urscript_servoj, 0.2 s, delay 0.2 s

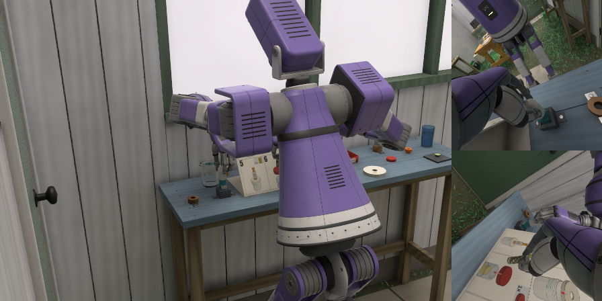R joints 46 52 -34 126 66 -63 -47, 429 -125 145, 43 -1 -90, 2 100 0, 2, tips 15 34 124, 16 58 126, 7 45 62, -10 43 56. L joints 105 15 -106 56 125 -95 -130, 479 77 112, 0 -1 -100, 97 23 0, 18, tips 28 -30 124, 24 -66 125, 5 -59 124, -10 -43 56. Torso joints 470. Base. Camera -1179 708 863, 87 -34 -36, -37 -93 -3
servoj([0.8023, 0.9036, -0.5975, 2.1968, 1.1462, -1.1034, -0.8252]) # right
rq_move(249) # right
set_thumb([0.015, 0.034, 0.124]) # right
set_index([0.016, 0.058, 0.126]) # right
set_middle([0.007, 0.045, 0.062]) # right
set_ring([-0.010, 0.043, 0.056]) # right
servoj([1.8277, 0.2637, -1.8514, 0.9735, 2.1750, -1.6526, -2.2668]) # left
rq_move(208) # left
set_thumb([0.028, -0.030, 0.124]) # left
set_index([0.024, -0.066, 0.125]) # left
set_middle([0.005, -0.059, 0.124]) # left
set_ring([-0.010, -0.043, 0.056]) # left
set_torso([0.470])
set_base([0.000, 0.000, 0.0000])

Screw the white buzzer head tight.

servoj([0.8025, 0.9026, -0.5984, 2.1986, 1.1437, -1.1041, -0.8230]) # right
rq_move(255) # right
set_thumb([0.016, 0.046, 0.121]) # right
set_index([0.018, 0.045, 0.122]) # right
servoj([1.8295, 0.2558, -1.8584, 0.9713, 2.1567, -1.6747, -2.2936]) # left
rq_move(248) # left
set_thumb([0.011, -0.068, 0.105]) # left
set_index([0.021, -0.045, 0.117]) # left
set_middle([0.006, -0.049, 0.118]) # left
set_base([0.000, 0.000, 0.0002])
